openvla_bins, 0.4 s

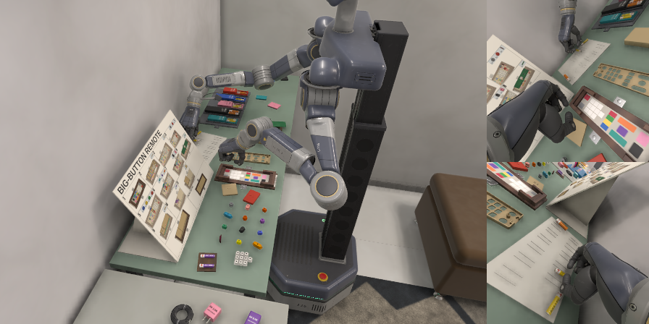R -216 -103 1527, -4 79 62, -24 59 -77, 4, tips 18 33 107, 18 61 108, 6 44 74, -10 40 66, -21 39 60. L -40 4 1291, -3 78 63, 83 37 -42, 4, tips 17 -33 106, 18 -61 108, 7 -43 74, -10 -40 66, -22 -39 59. Base. Camera 915, 3 -77 -63

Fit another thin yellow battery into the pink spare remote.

128 136 135 128 127 127 0 128 132 128 128 124 128 128 128 128 128 128 128 128 128 128 128 128 128 128 127 129 11 128 128 128 128 128 128 128 128 128 128 128 128 128 128 128 128 128 128
